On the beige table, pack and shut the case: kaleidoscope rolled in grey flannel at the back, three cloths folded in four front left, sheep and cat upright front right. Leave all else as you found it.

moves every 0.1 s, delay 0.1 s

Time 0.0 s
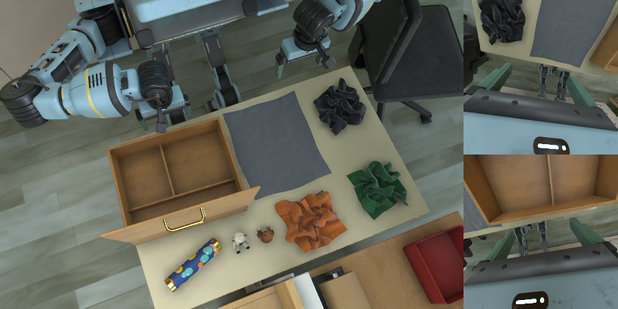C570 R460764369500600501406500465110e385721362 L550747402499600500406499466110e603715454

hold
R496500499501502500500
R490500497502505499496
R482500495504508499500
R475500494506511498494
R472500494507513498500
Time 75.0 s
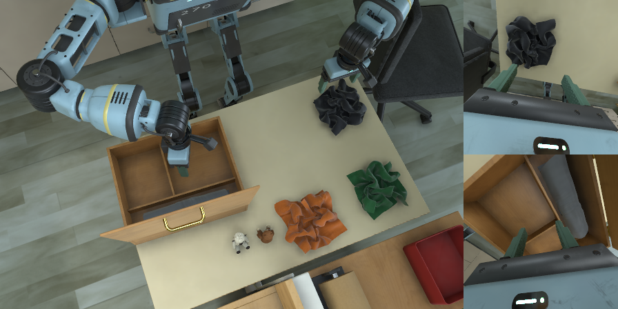C570 R473771340505599486498486401058e397712368 L581766400500600500406500465090e625711464

hold
L505502507500502500493
L510507514500504500479
L514512520500505500500
L517517524500507500485
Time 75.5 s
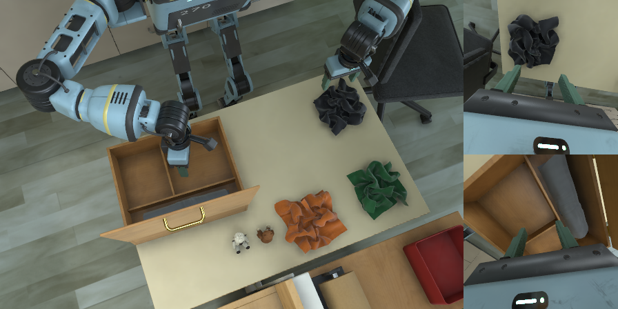C570 R473771340505599486498486401058e397712368 L584769404500600500405500469069e627714471

L517521524500508500500
L516522522500508500485
L514524520501508500500
L511525517501507500497
L510528515500504499500
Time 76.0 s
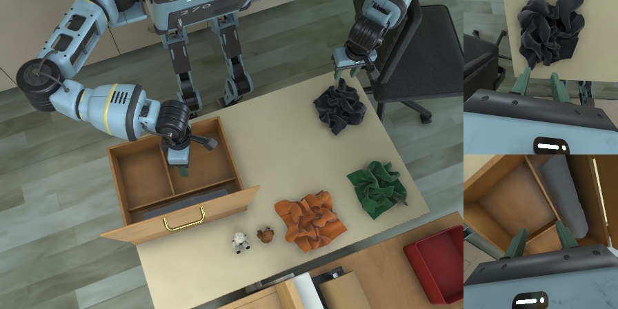C570 R473771340505599486498486401058e397712368 L593781417500600500401500483038e629719485

L509530513
L506532510500501500500
L503532505
L501527502e500503496
L500519500500500500497e500501495
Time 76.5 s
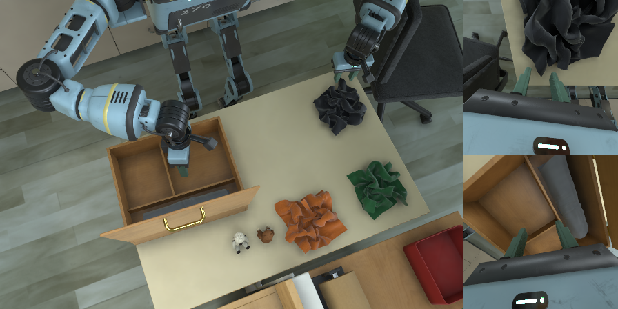C570 R473771340505599485498486401058e397712368 L596798422500600501401500486038e629723488

L500509499
hold
hold
hold
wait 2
L500500500500500500493
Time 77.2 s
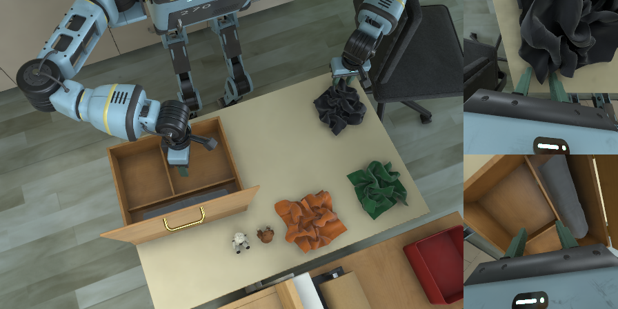C570 R473771340505599486498486401058e397712368 L596802422500600500401501486035e629724487

hold
hold
hold
L500500500500500500492
hold
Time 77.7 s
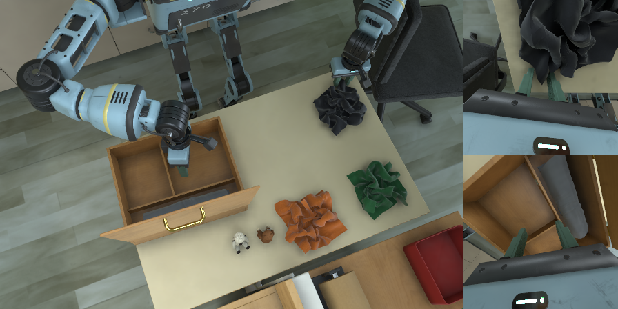C570 R473771340505599486498486401058e397712368 L596802422500600500401501486020e629724487

hold
hold
L500500500500500500490
L500500500500500500490
hold
hold
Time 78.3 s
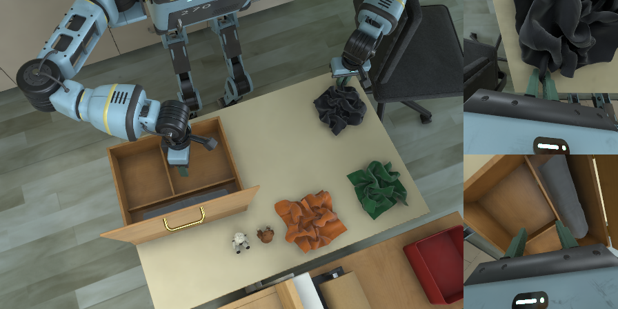C570 R473771340505599486498486401058e397712368 L596802422500600500401501486010e629724487

L500500500500500500497
hold
hold
hold
L500500500500500500495
hold
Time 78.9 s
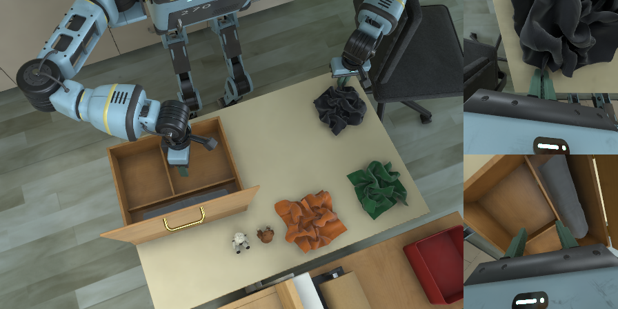C570 R473771340505599486498486401058e397712368 L596802422500600500401501486002e629724487

hold
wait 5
R502499502500499498500 L499493498500501500500
R505498503501499497500 L499484495500503500500
R508497505501498495500 L498476492500505500500
R512497506502497493500 L498470489500507500500
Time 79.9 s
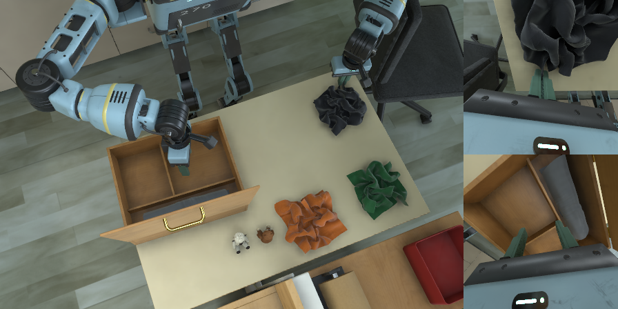C570 R475770341508599486498487401058e396713368 L596797420501600500401501489002e629722487

R513497507502496492500 L497468488500508500500
R513497507502496493500 L496468488500509500500
R514497508503496492500 L495468487500510500500
R515498508503496492500 L495468487501511500500
R515499509503496492500 L494469486501512500500
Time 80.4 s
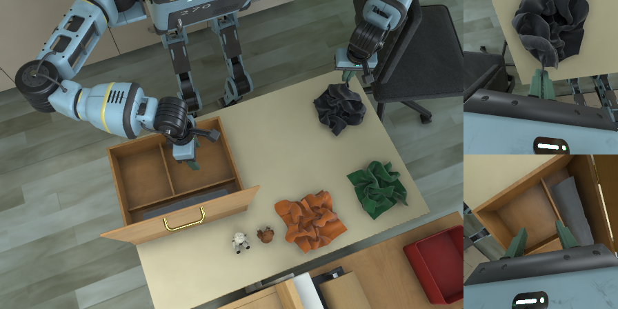C570 R482769346523597492504491400058e395715369 L594779414501600500400501506002e629718481

R516499509502496491500 L493470485500513500500e497487483
R516499509502496491500 L492471485500512500500e497486484
R517498510503496492500 L491470485500512500500e496486483
R517498510503496492500 L491469485500512500500
R517499510503496491500 L491470486500512500500
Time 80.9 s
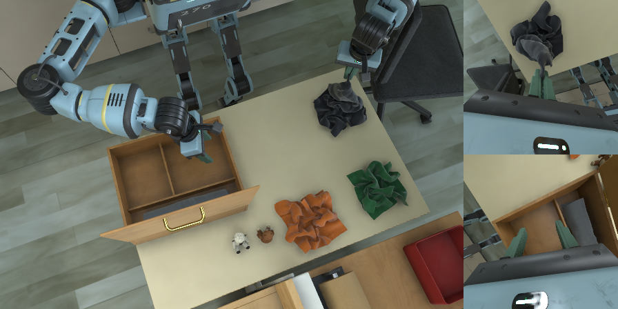C570 R491768351538592499510495401058e395719368 L589762406501600500405501530002e627710472

R517498510503496491500e500504500 L490470486500513500500
R517499510502496492497 L490470486500513500500
R517499509502496492500 L490470487500513501500
R518499509503496491497 L490470488499513502500
R518499509503496491500 L490470488498514502500
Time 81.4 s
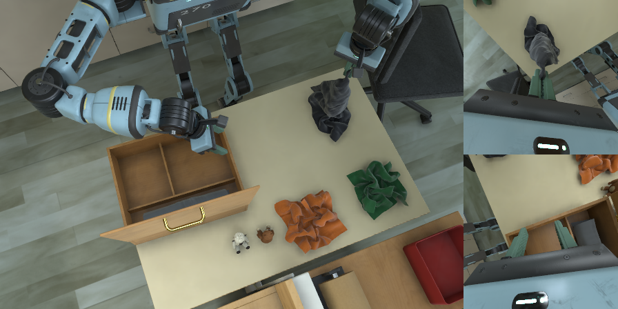C570 R500767356552585507517497402054e397722368 L584746398499600500415500553002e623704463

R517499509503496492500 L490470489498514503500
R518499509502496492500 L489470489498514503500e493486491
R518499509502496491496 L489470489498515503500
R517500509503496491500 L489470489497515503500
R518500509503496491500e508508498 L489470489497515503500
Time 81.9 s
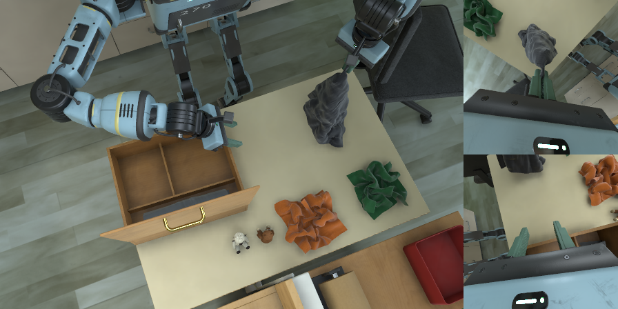C570 R510767361564575516525499403050e400728367 L578729392494600496433498574002e619697457

R519500509503496491500 L489470490498514503500
R518500509503496492496 L489470491498514503500
R518500509502496492500 L488470491498515503500
R518500509502496492500 L488471491498514503500e488484491
R515500507502497493500 L490477493498511502500e489483494
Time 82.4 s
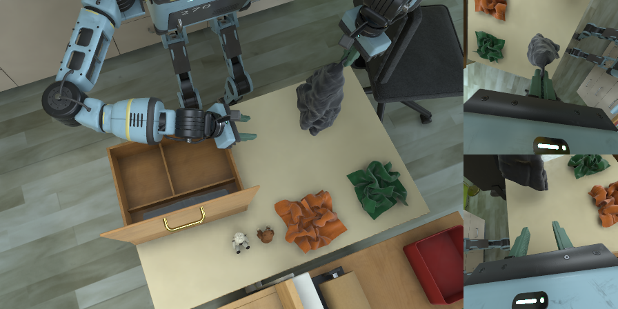C570 R520767366574563525532500405046e405734366 L572712387486599495456499590002e613690450

R511500505502498495500 L493483496498508501500
R505500503501499497500 L497491498499505501500
hold
R500500500
hold
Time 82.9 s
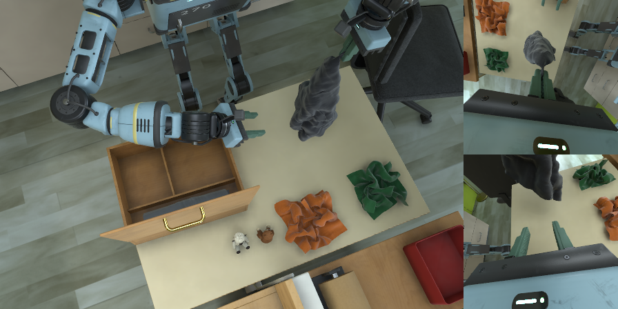C570 R524767368577557528535499406046e407737366 L569706385484599494466500594002e611688448

hold
hold
hold
hold
hold
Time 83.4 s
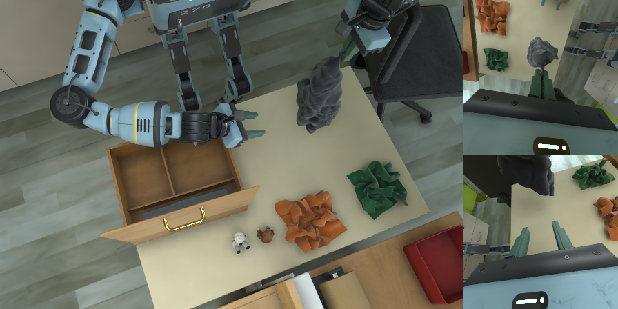C570 R524767368577557528535500406046e407737366 L569706385484599494466500594002e611688448

hold
hold
hold
hold
hold
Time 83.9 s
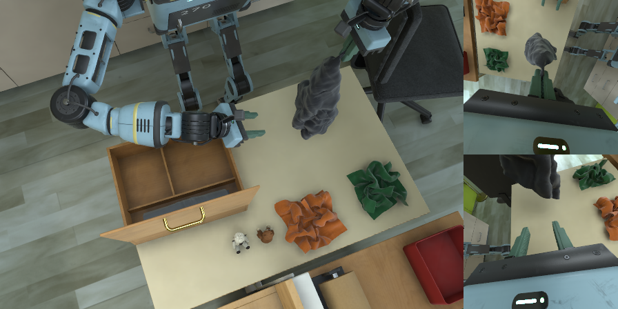C570 R524767368577557528535500406046e407737366 L569706385484599494466500594002e611688448

hold
hold
hold
hold
hold
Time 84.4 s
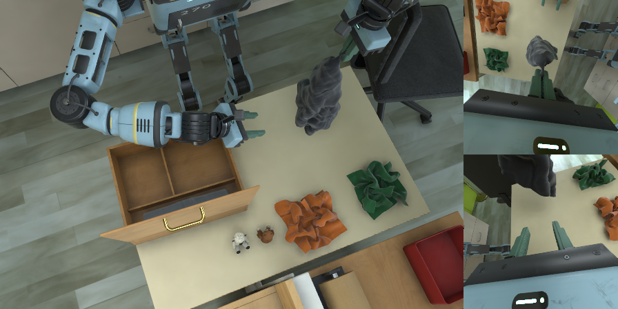C570 R524767368577557528535500406046e407737366 L569706385484599494466500594002e611688448

hold
hold
hold
hold
hold
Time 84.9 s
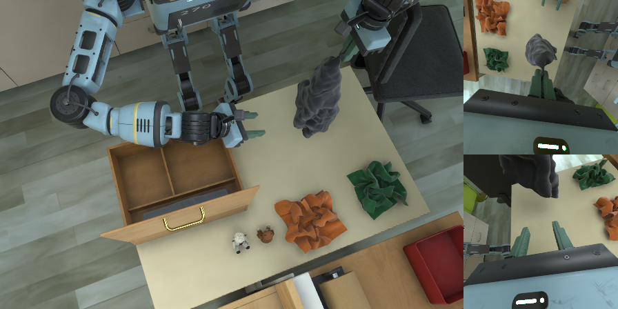C570 R524767368577557528535500406046e407737366 L569706385484599494466500594002e611688448

hold
hold
hold
hold
hold
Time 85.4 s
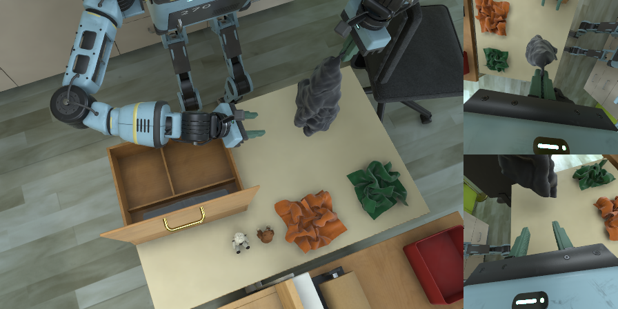C570 R524767368577557528535500406046e407737366 L569706385484599494466500594002e611688448

hold
hold
hold
hold
hold
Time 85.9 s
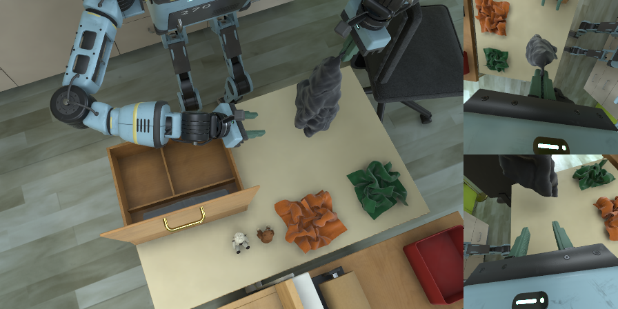C570 R524767368577557528535500406046e407737366 L569706385484599494466500594002e611688448

hold
hold
hold
R502500501500503500500 L500500500500496500500
R504499502500505500497 L500500500501492500500
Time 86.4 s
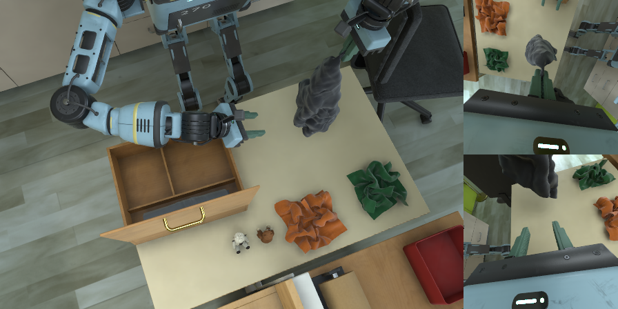C570 R524767368577557528534500406046e407737366 L569706385484599494465500594002e611688449

R505498503500507500500 L501500499501488500500
R506497504500510500500 L501500499501485499500
R507497505499511499500 L501500499502484499500
R508497505499511499500 L500500499502484499500
R508497505500510499500 L501500499501483499500
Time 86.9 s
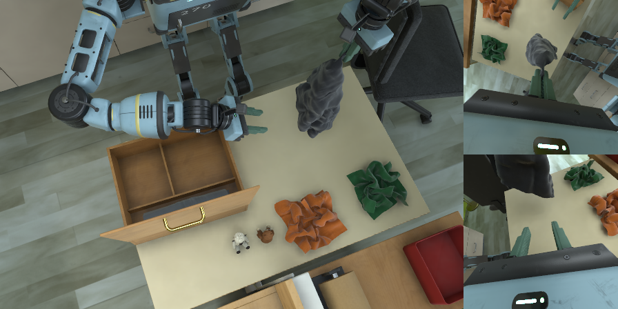C570 R528766371581557514518499402043e407733366 L570706385487599493442498582002e611686449

R507497505500510500500 L501500499501483500500e499494504
R507497505500511500500e506499498 L501500500501483500500
R507497504500511499500 L501500500501484499500
R507497504500511499500 L501500499502484499500
R507498504500511500497 L500501499502483500500
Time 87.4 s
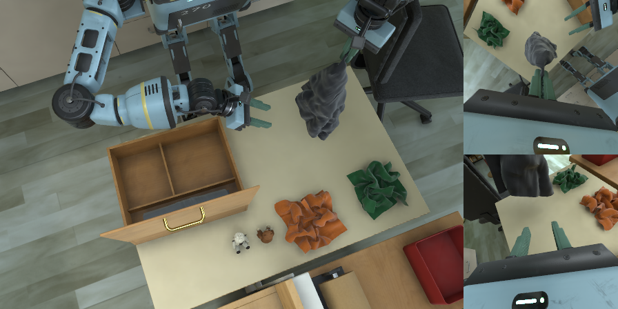C570 R532764373583556498498498400043e411735365 L570706385490599492420497560002e610684450

R507496504500511499500 L501500499501483500500
R507496505500511499500 L501500500501484499500
R506497505500511499500 L501500500502484499500
R506497504500510499500 L501500499502483499500
R507497504500510500500 L501499499501483500500
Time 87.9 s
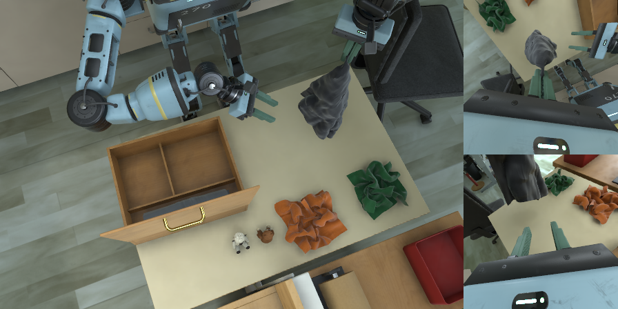C570 R535762376581555480478498403040e418741365 L571706384493600493405496531002e609682450

R507497504500511500500 L500499499501484500500e497493502
R506497505500511499500 L501500500501484499500
R506497505500511499500 L501500500501483499500
R506497505500511499500 L500500499502483500500
R506497505500510500497 L501500499502484500500
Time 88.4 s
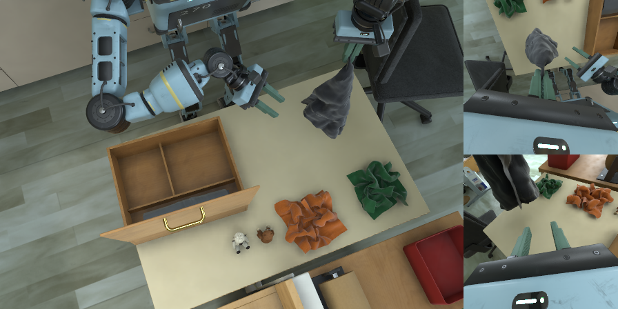C570 R539761378576554464458499409040e430745366 L571706384497600494400496499002e607680450

R506497505500510500500e524500501 L501500500501484499500
R506497505500511499500 L500500500501483499500
R506497506499511499500 L500500500502483500500
R505497505499510500500 L501500500502484500500e497495500
R505497505500510500500 L501500499501484499500
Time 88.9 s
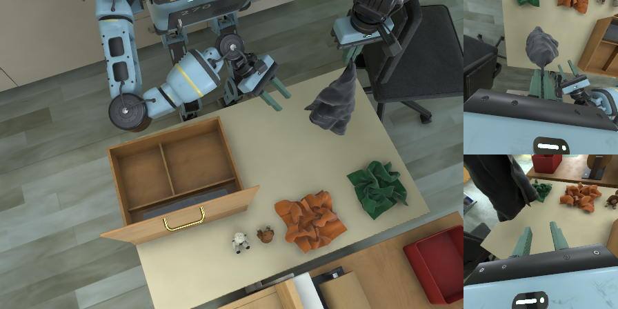C570 R542759381568553449441499419037e444746368 L571706384498600497405497468002e606678449

R506497506500511500500 L500500499501483499500
R506498506500511500500 L501500500501483499500
R505497505500510499500 L501500500501484500500
R504498504500508499500 L500500500501487500500
R503498503500506500500 L500500500501491500500
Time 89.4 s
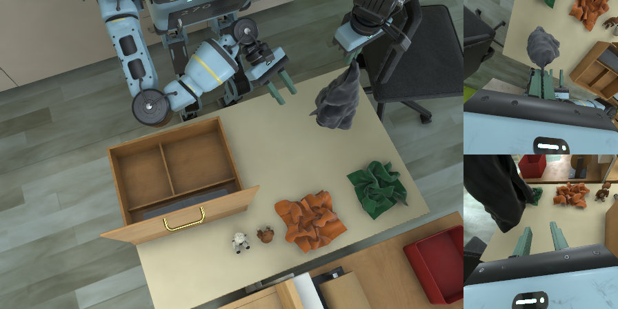C570 R545757384557553437426500432037e457747372 L572706383500600499420499440002e604676449

hold
R500499501500501500500 L500500500500499500500
R500500500
hold
hold
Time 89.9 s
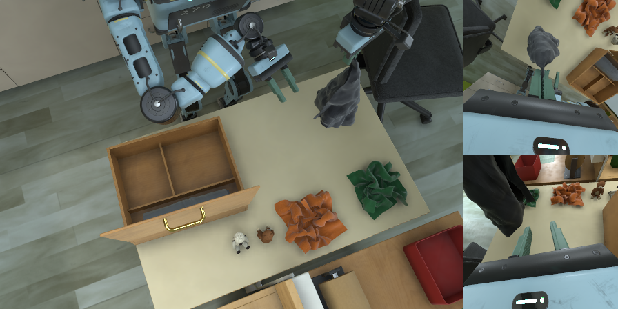C570 R545757385555553435423500436037e459747373 L571706383500600500423500436002e604676449

hold
hold
hold
hold
hold
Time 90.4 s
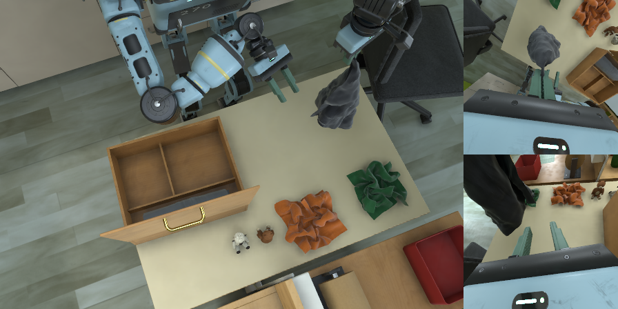C570 R545757385555553435424500435037e459747373 L571706383500600500423500436002e604676449

hold
hold
hold
hold
hold
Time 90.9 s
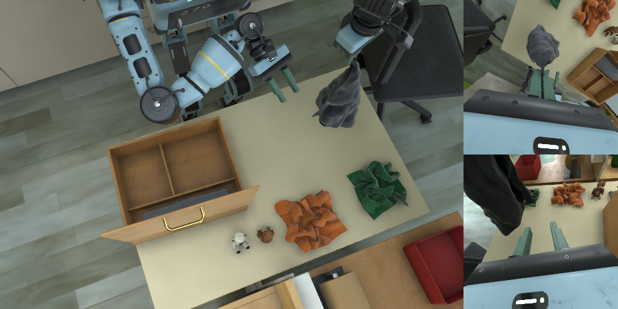C570 R545757385555553435424500435037e459747373 L571706383500600500423500436002e604676449

hold
hold
hold
hold
hold
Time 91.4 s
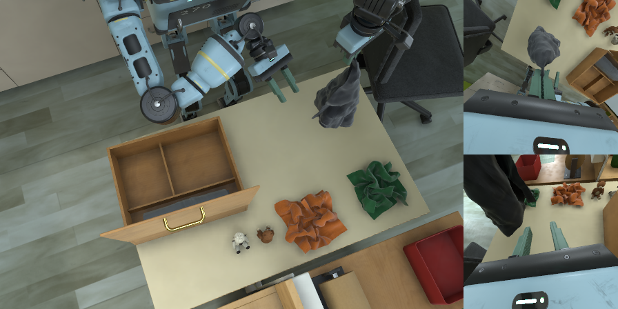C570 R545757385555553435424500435037e459747373 L571706383500600500423500436002e604676449

hold
hold
hold
hold
hold
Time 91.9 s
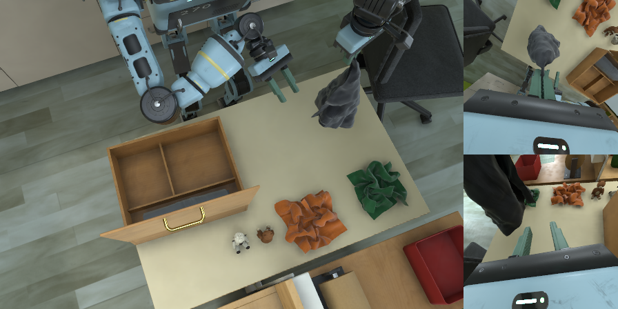C570 R545757385555553435424500435037e459747373 L571706383500600500423500436002e604676449

hold
hold
hold
R498500497500496500500
R497498493500492500500
R496497489500488500500e472493488
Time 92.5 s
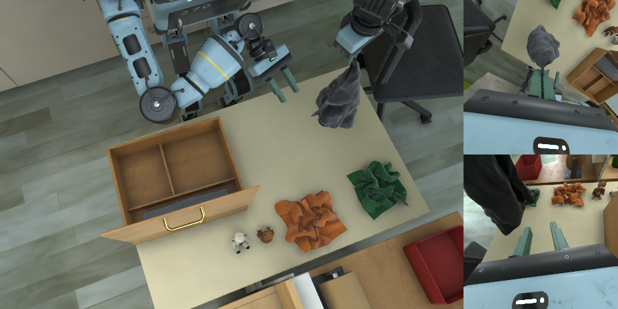C570 R545757384557553437426500432037e455747371 L572706384500600500423500436002e604676449

R496496488500485500500 Le498496501
R497495487500483500500
R499495488500482500500
R500496489500483500500
R502496490500483500500
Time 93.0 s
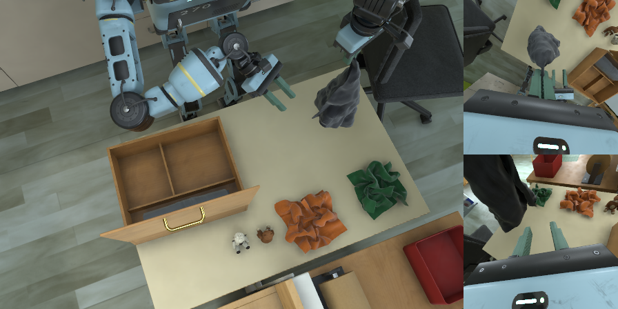C570 R544754377573553457449499414037e436743366 L571706383500600500423500436002e604675449

R504496491500483500500
R505496491500483500500e481486496
R506496492500483500500
R508496493500482500500
R509496494500483500500
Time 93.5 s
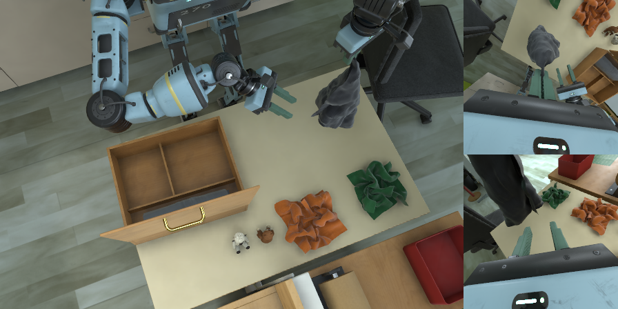C570 R546752372583553482479499402037e428736364 L571706383500600500423500436002e604675449

R510496495500483501500
R512496496500482501500
R513496496500483500500
R511497497500487500500
R509498499500490500500e510498500
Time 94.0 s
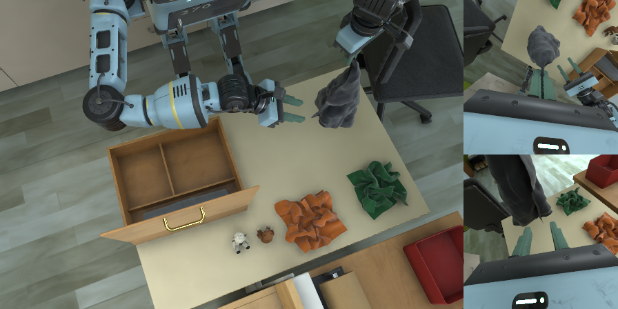C570 R553750369584553509511499401037e431730363 L572706383500600500423500436002e604675449

R505499500
hold
hold
R503503501
R507507501
